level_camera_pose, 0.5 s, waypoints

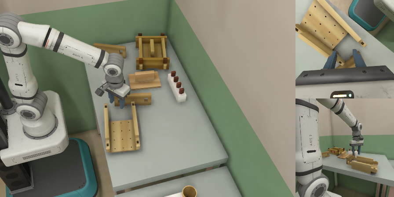R -104 1026 831, 0 100 0, -83 0 56, 44. Base. Camera 1152, 2 77 64, 100 -3 0
R474757458500600500417500556044 B500500500

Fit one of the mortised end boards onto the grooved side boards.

R484757474500600500464500593044
